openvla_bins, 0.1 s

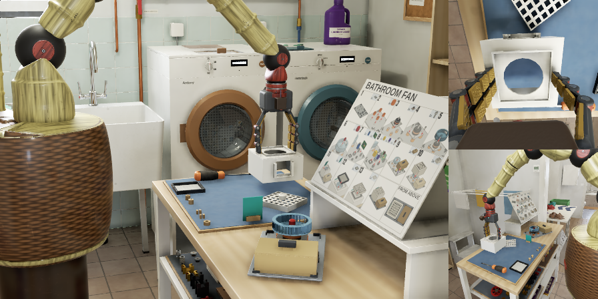R 159 -6 2010, 1 97 24, -95 8 -29, 97. Base. Camera 616, 0 -97 -24

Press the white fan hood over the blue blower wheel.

123 123 118 128 113 124 165 128 128 128
